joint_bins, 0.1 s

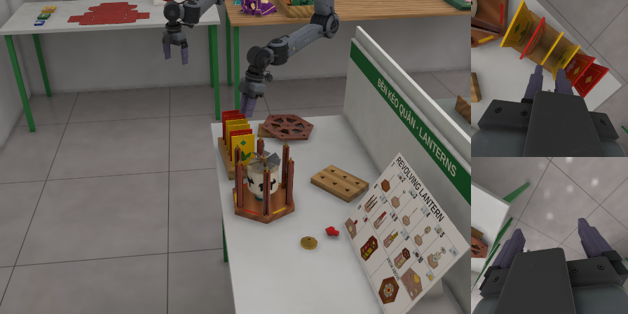R joints -23 17 -15 121 67 -100 -46, 260 -293 268, 0 0 -100, 0 -100 0, 94. L joints -15 4 -5 104 -16 -72 6, 394 195 214, 28 -7 -96, -27 -96 -1, 25. Torso joints 745. Base. Camera 1708 1228 1080, -65 -54 -54, -63 78 -2

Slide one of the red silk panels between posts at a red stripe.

128 128 128 128 128 128 128 255 127 129 122 128 123 128 123 67 128 128 128 128
